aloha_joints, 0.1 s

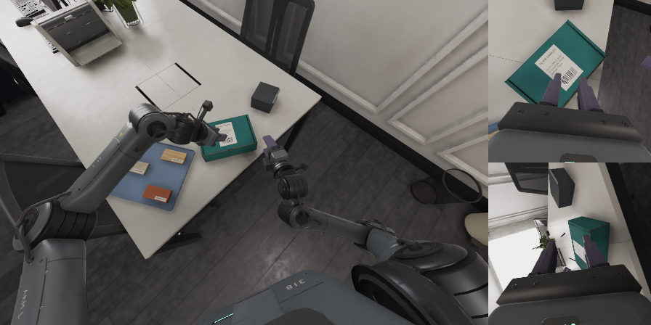R joints -4 30 -45 137 67 -50 -104, 455 -205 163, 91 -8 -41, -41 3 -91, 50. L joints 70 21 -71 88 -64 -17 -99, 566 -50 158, 26 -51 -82, -89 -46 0, 33. Torso joints 356. Base. Camera 213 -20 714, 35 -13 -93, -35 -94 0
[1.225, 0.372, -1.241, 1.534, -1.111, -0.291, -1.733, 0.36, -0.076, 0.517, -0.790, 2.390, 1.165, -0.865, -1.808, 0.53, 0.356, 0.000, 0.000, 0.000]

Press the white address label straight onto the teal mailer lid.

[1.252, 0.416, -1.212, 1.595, -1.165, -0.269, -1.691, 0.53, -0.076, 0.518, -0.789, 2.390, 1.165, -0.866, -1.808, 0.53, 0.356, 0.000, 0.000, 0.000]
